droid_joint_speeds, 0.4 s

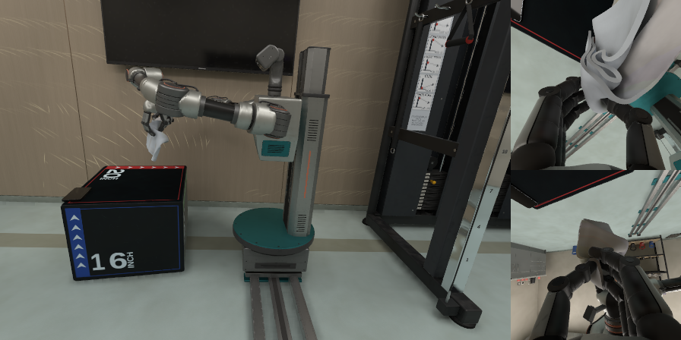R joints 89 47 -85 89 -50 54 38, 603 -92 750, 11 81 -58, -99 14 0, 0, tips 0 -7 146, 23 -1 145, 0 11 148, -23 0 145. L joints 100 15 -83 70 -84 102 -90, 583 40 729, 0 0 -100, -83 -56 0, 16, tips 0 16 145, 23 -15 147, 0 -17 147, -23 -15 147. Torso joints 308. Base. Camera 203 1261 944, -7 -95 -29, -100 5 6

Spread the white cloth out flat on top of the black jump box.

[0.02, -0.01, 0.01, -0.01, 0.01, 0.02, 0.01, 1.00, 0.000, 0.000, 0.000, 0.000, 0.000, 0.000, 0.000, 0.000, 0.000, 0.000, 0.000, 0.000, 0.01, -0.01, 0.00, -0.01, 0.01, 0.01, 0.00, 0.80, 0.000, 0.025, 0.000, 0.000, -0.025, 0.003, 0.000, -0.021, 0.003, 0.000, -0.024, 0.000, 0.000, 0.000, 0.000, 0.000]
